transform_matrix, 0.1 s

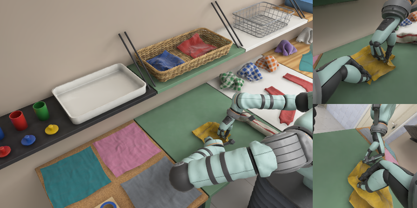R 435 21 23, 0 -2 -100, 8 100 -2, 0, tips 13 29 105, 18 42 105, 3 41 105. L 417 98 16, -4 -50 -87, -99 11 -2, 0, tips 11 -40 104, 17 -38 104, 4 -39 105. Base. Camera -146 796 1028, 64 -42 -65, -58 -81 -4
right matrix: -0.997 0.077 -0.002 0.435 0.077 0.997 -0.016 0.021 0.001 -0.016 -1.000 0.023; gripper: 0.000; thumb: 0.013 0.029 0.105; index: 0.018 0.042 0.105; middle: 0.003 0.041 0.105
left matrix: -0.106 -0.994 -0.040 0.417 -0.859 0.112 -0.500 0.098 0.501 -0.018 -0.865 0.016; gripper: 0.000; thumb: 0.011 -0.040 0.104; index: 0.017 -0.038 0.104; middle: 0.004 -0.039 0.105
base: 0.000 0.000 0.000

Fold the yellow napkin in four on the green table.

right matrix: -0.997 0.077 -0.002 0.435 0.077 0.997 -0.007 0.019 0.001 -0.007 -1.000 0.024; thumb: 0.013 0.034 0.105; index: 0.018 0.038 0.104; middle: 0.003 0.037 0.106
left matrix: -0.105 -0.994 -0.041 0.417 -0.859 0.112 -0.499 0.098 0.501 -0.018 -0.865 0.015; thumb: 0.015 -0.055 0.097; index: 0.016 -0.028 0.100; middle: 0.004 -0.036 0.103
